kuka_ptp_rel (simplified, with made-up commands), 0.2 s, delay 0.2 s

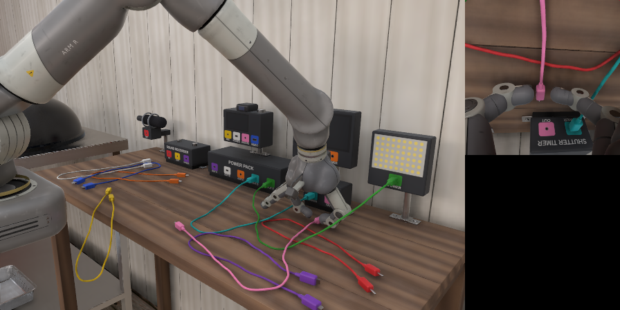R joints 48 42 14 91 -1 42 -148, 624 -341 17, 31 9 -95, -4 100 8, 21, tips 0 -23 158, 30 125 157, 0 21 160, -30 125 157. Torso joints 718. Base. Camera -116 -783 392, 70 67 -25, 69 -72 0

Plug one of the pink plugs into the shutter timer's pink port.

PTP_REL {A1 -0.08, A2 0.17, A3 -0.02, A4 0.00, A5 0.02, A6 -0.22, A7 0.10}
GRIP(21.1)
